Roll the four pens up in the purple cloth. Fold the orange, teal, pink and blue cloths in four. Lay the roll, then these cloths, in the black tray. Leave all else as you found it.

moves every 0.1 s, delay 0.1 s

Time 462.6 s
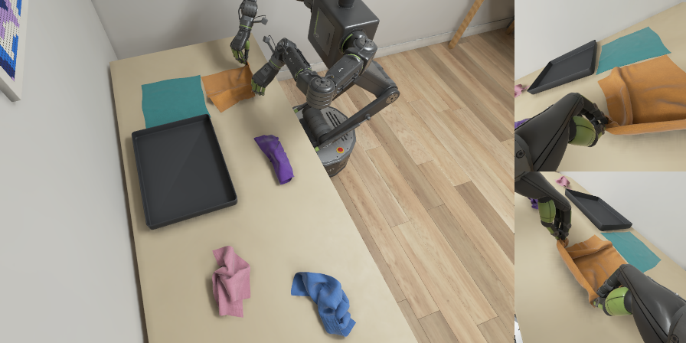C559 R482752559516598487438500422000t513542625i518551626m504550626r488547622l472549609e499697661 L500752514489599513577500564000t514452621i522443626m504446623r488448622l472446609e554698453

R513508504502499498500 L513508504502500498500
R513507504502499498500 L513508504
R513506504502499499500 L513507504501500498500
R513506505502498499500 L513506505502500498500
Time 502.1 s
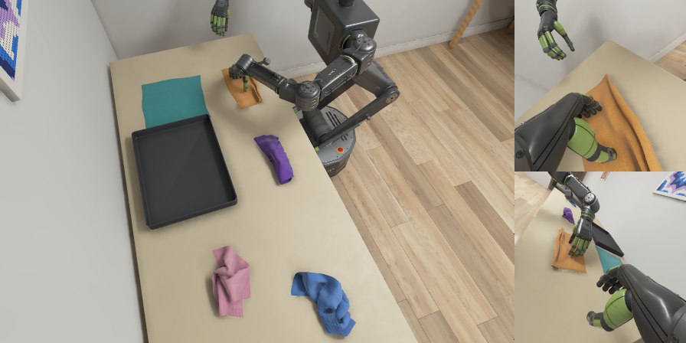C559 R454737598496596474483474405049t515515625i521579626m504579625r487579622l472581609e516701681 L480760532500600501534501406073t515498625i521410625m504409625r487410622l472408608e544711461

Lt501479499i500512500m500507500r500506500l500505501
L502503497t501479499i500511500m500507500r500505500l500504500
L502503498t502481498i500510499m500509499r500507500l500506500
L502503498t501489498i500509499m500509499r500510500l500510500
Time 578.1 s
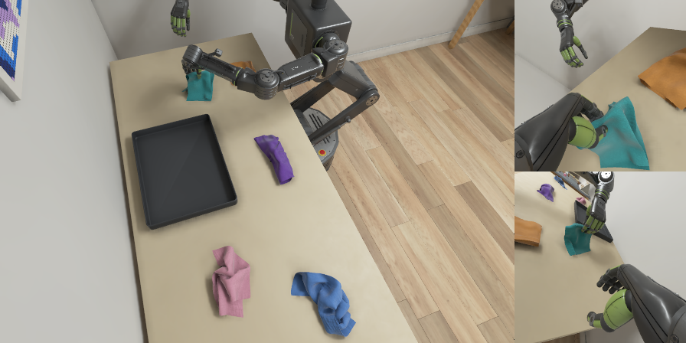C559 R407736595497598483483482403050t515514624i521579625m504579625r487580622l473582609e476696664 L432739522500600502534502406001t516458622i521442625m504442625r487447621l473445609e506702468

L505477497
L508478495
L511479493
L515483490
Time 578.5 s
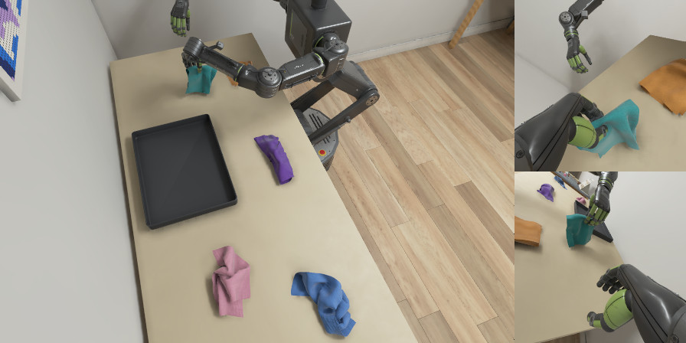C559 R407736595497598483483482403050t515514624i521579625m504579625r487580622l473582609e476696664 L435730520499600503534503406001t516458622i521442625m504442625r487447621l473445609e508699466

L519487485e513494483
L521491483e517496480
L522493482
L522494483
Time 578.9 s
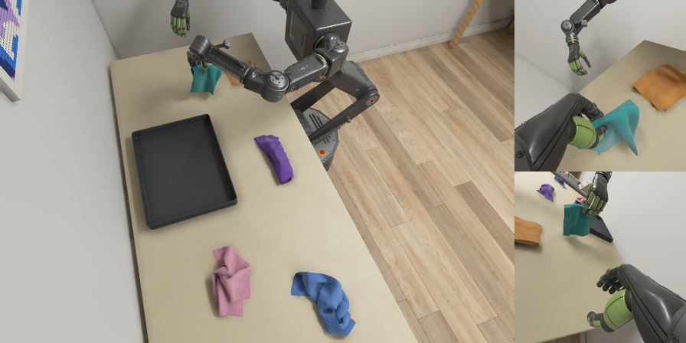C559 R407736595497598483483482403050t515514624i521579625m504579625r487580622l473582609e476696664 L442726514499600503534503406001t516458622i521442625m504442625r487447621l473445609e513697459

L522495483
L522496482
L522496482
L522496482
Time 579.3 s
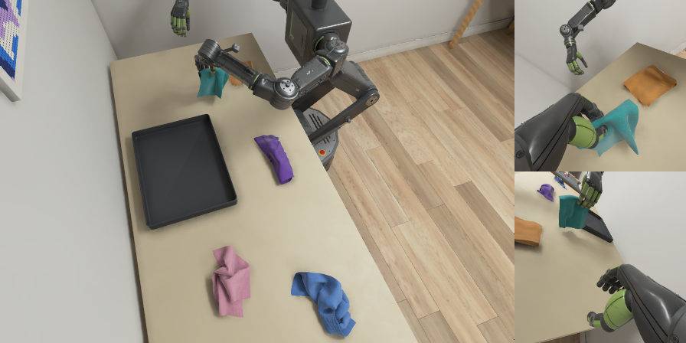C559 R407736595497598483483482403050t515514624i521579625m504579625r487580622l473582609e476696664 L451724506499600503534503406001t516458622i521442625m504442625r487447621l473445609e521698451

L522497482e520499485
L521498483
L520498484
L519499485
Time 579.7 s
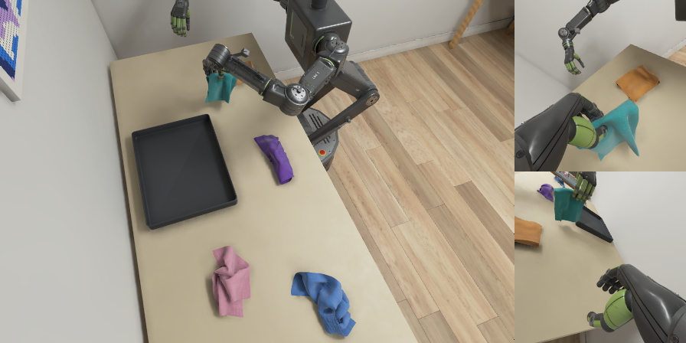C559 R407736595497598483483482403050t515514624i521579625m504579625r487580622l473582609e476696664 L460723499499600503534503406001t516458622i521442625m504442625r487447621l473445609e530698444

L518499486
L517499487
L517499487
L517500487
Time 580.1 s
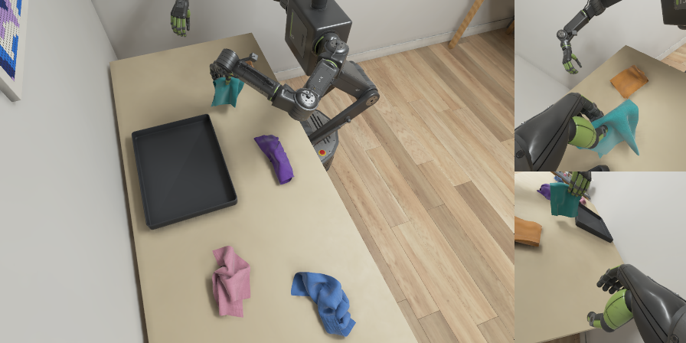C559 R407736595497598483483482403050t515514624i521579625m504579625r487580622l473582609e476696664 L467723493499600503534503406001t516458622i521442625m504442625r487447621l473445609e537699440

L517500487
L517501487
L517501487
L517501487501500500500
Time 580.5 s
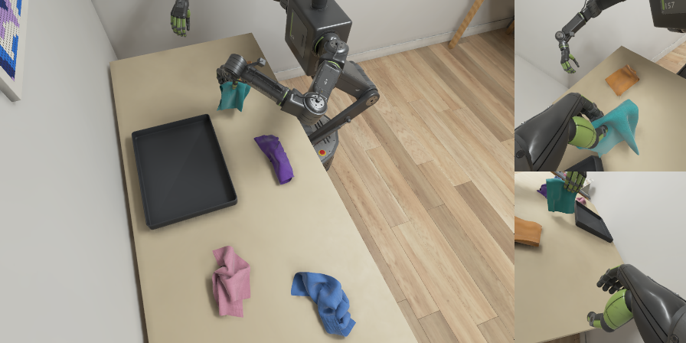C559 R407736595497598483483482403050t515514624i521579625m504579625r487580622l473582609e476696664 L474724487499600503534503406001t516458622i521442625m504442625r487447621l473445609e545700436

L517501487e519501494
L517502487e521500494
L517503488
L517504488
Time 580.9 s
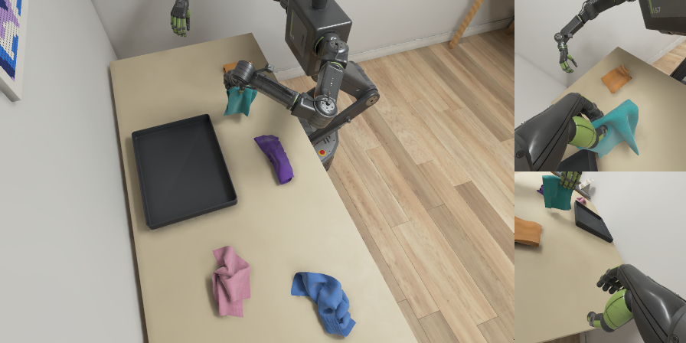C559 R407736595497598483483482403050t515514624i521579625m504579625r487580622l473582609e476696664 L482725481499600504534504406001t516458622i521442625m504442625r487447621l473445609e555701433

L517504488
L514504489
L511503492
L507502496
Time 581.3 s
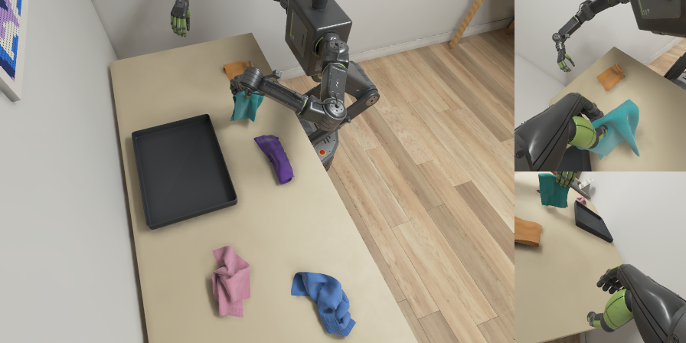C559 R407736595497598483483483403050t515514624i521579625m504579625r487580622l473582609e476696664 L488727476499600504534505406001t516458622i521442625m504442625r487447621l473445609e562702431

hold
L501500500501500501500
hold
L501499500500500500500
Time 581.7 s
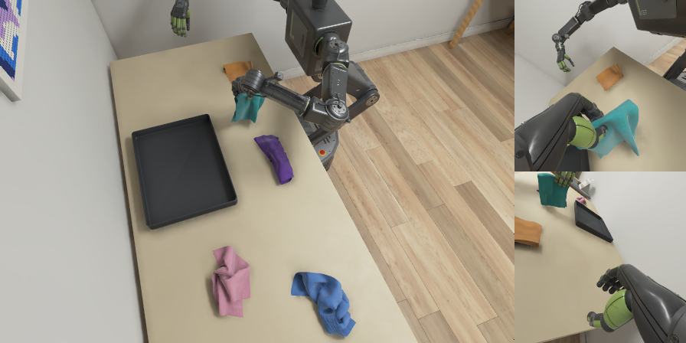C559 R407736595497598483483483403050t515514624i521579625m504579625r487580622l473582609e476696664 L488728476498600505534506406001t516458622i521442625m504442625r487447621l473445609e563703431

hold
hold
hold
hold
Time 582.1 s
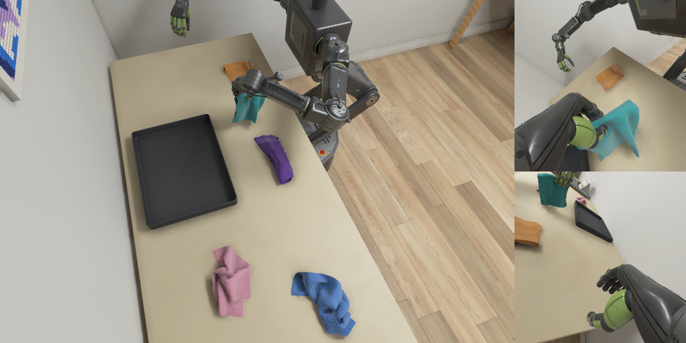C559 R407736595497598483483483403050t515514624i521579625m504579625r487580622l473582609e476696664 L488728476499600505534505406001t516458622i521442625m504442625r487447621l473445609e563703431

hold
hold
hold
hold
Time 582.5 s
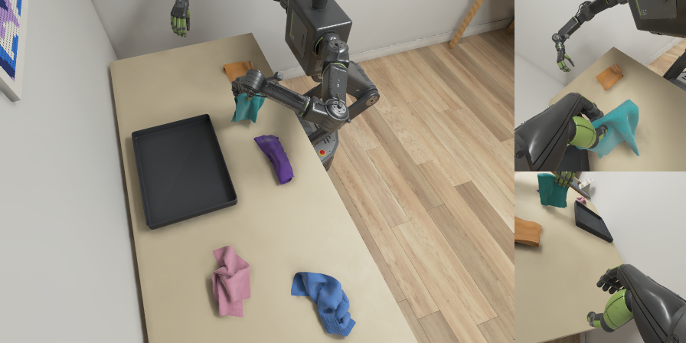C559 R407736595497598483483483403050t515514624i521579625m504579625r487580622l473582609e476696664 L488728476499600505534505406001t516458622i521442625m504442625r487447621l473445609e563703431

hold
hold
hold
hold
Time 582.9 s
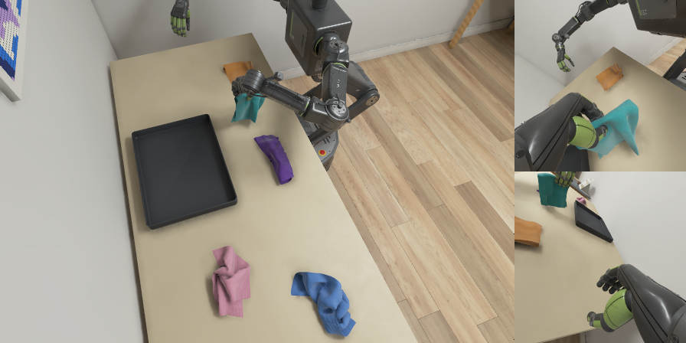C559 R407736595497598483483483403050t515514624i521579625m504579625r487580622l473582609e476696664 L488728476499600505534505406001t516458622i521442625m504442625r487447621l473445609e563703431

hold
hold
Re499505499 L501501501e499505500
L500504502
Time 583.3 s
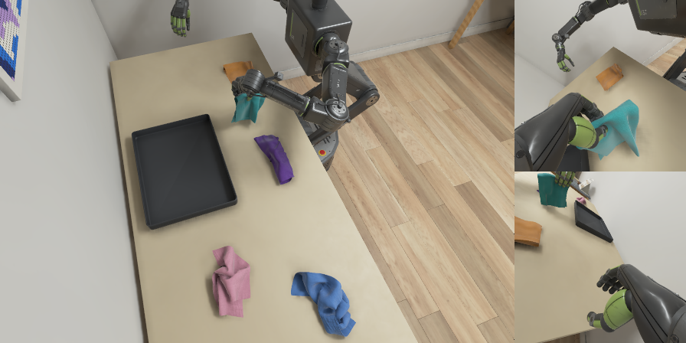C559 R407736595497598483483482403050t515514624i521579625m504579625r487580622l473582609e476696664 L488728476499600505534505406001t516458622i521442625m504442625r487447621l473445609e563703431

L500507504
R500497500500500500500 L499507507
L498507509499500500500
L497506510498500500500
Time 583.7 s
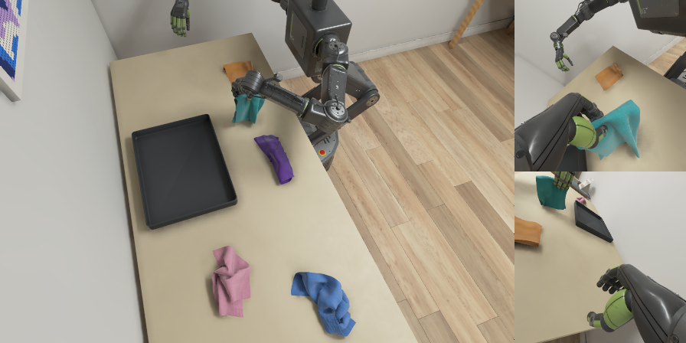C559 R407736595497598483483483403050t515514624i521579625m504579625r487580622l473582609e476697663 L488731478499600505534505406001t516458622i521442625m504442625r487447621l473445609e562705431

L496504511497500499500
L496503512496500499500
L497504512496500499500
R501499500 L497505511496500499500
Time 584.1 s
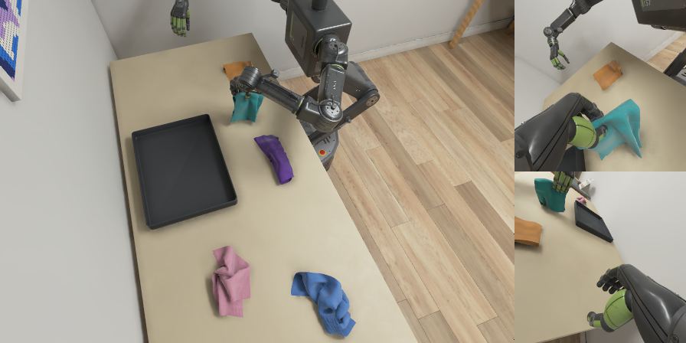C559 R407736595497598483483483403050t515514624i521579625m504579625r487580622l473582609e476697663 L486734483500600500534500406001t516458622i521442625m504442625r487447621l473445609e558705432

L497506510496500499500
L497507510496500499500
L498507510496500498500
L498508509495500498500
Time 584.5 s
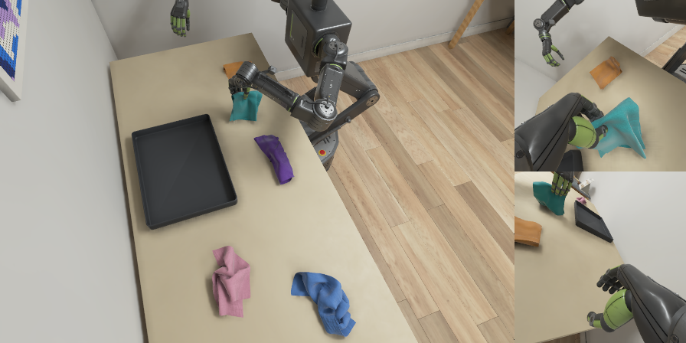C559 R407736595497598483483483403050t515514624i521579625m504579625r487580622l473582609e476697663 L484737487502600494534493406001t516458622i521442625m504442625r487447621l473445609e554705433

L497508509495500498500
L498508509495500498500
L498508509495500498500
L498508509495500499500
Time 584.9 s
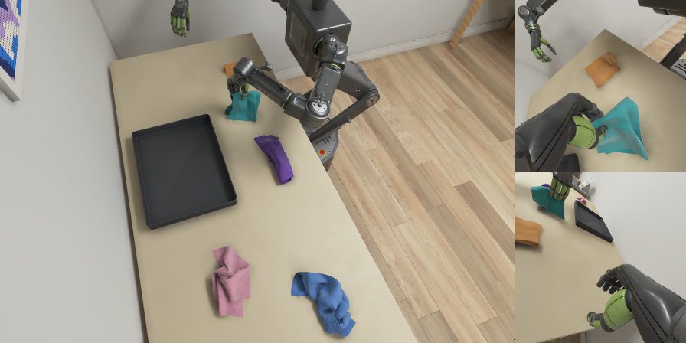C559 R407736595497598483483483403050t515514624i521579625m504579625r487580622l473582609e476697663 L483741491505599486534485407001t516458622i521442625m504442625r487447621l473445609e548705435

L498509509495500499500
Re500501500 L498508509495500498500e487496505
L497508509495500498500
L497508508495500499500
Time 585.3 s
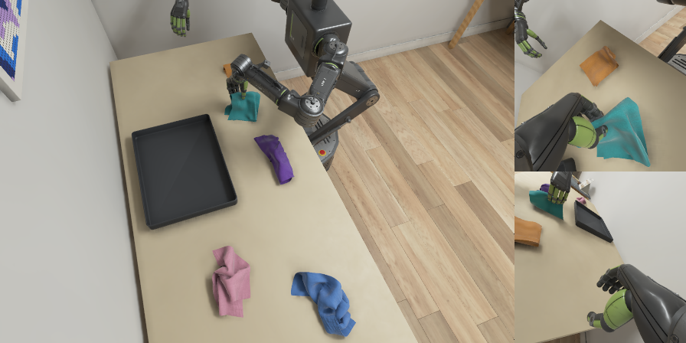C559 R407736595497598483483483403050t515514624i521579625m504579625r487580622l473582609e476697663 L482745494508597478533477409001t516458622i521442625m504442625r487447621l473445609e543704437

L498509508495500498500
L498509509495500498500
L498509509495500498500
L498509508495500498500
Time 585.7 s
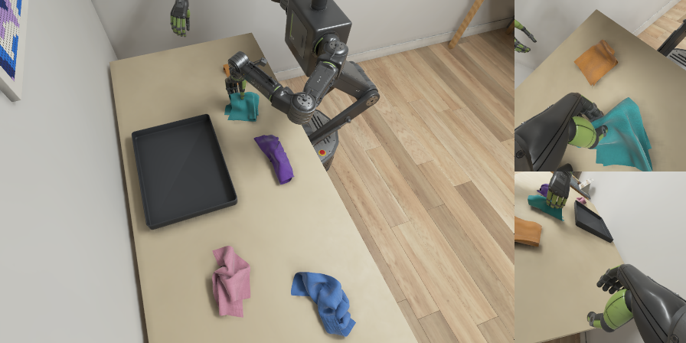C559 R407736595497598483483483403050t515514624i521579625m504579625r487580622l473582609e476697663 L480749498511595471532469411001t516458622i521442625m504443625r487447621l473445609e537704440

L498508508495500499500
L498508509495500499500
L498508509495500498500
L498509508495500498500
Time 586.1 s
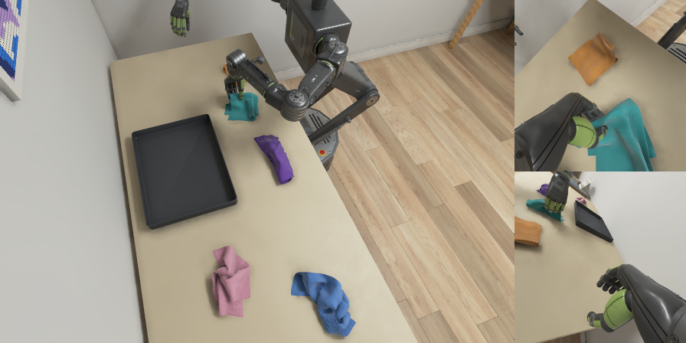C559 R407736595497598483483483403050t515514624i521579625m504579625r487580622l473582609e476697663 L479753501513592463531461413001t516458623i521442625m504443625r487447621l473445609e531704443

L498509508495500498500
L498508509495500498500
L497507510495501498500
L497505511496500499500
